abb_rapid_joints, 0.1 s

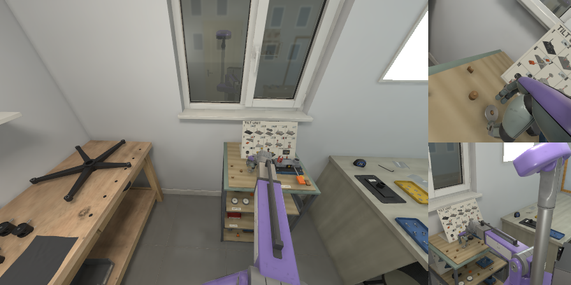R joints 27 85 101 16 -51 -27, 678 -261 54, -1 -1 -100, 99 -10 0, 44, tips 15 18 122, 24 77 123, 6 78 123, -8 32 78, -18 32 70. Torso joints 703. Base. Camera 41 150 798, 79 -18 -59, -23 -97 0
MoveAbsJ [27.0,85.4,101.4,15.7,-51.5,-27.3], vmax, fine, tool0;
g_MoveTo 44.4;
Set_thumb [15.2,17.7,121.9];
Set_index [23.9,76.7,122.6];
Set_middle [6.4,77.6,122.6];
Set_ring [-8.4,31.7,78.1];
Set_little [-18.3,32.0,70.4];
Set_torso [702.5];
Set_base [0.0,0.0,0.0];

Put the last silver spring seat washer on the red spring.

MoveAbsJ [27.0,85.2,101.2,15.8,-51.4,-27.4], vmax, fine, tool0;
g_MoveTo 44.7;
Set_thumb [15.1,17.1,121.9];
Set_index [23.9,76.8,122.6];
Set_middle [6.4,77.7,122.6];
Set_ring [-8.4,31.6,77.8];
Set_little [-18.0,32.3,70.9];
Set_base [0.0,0.1,0.0];
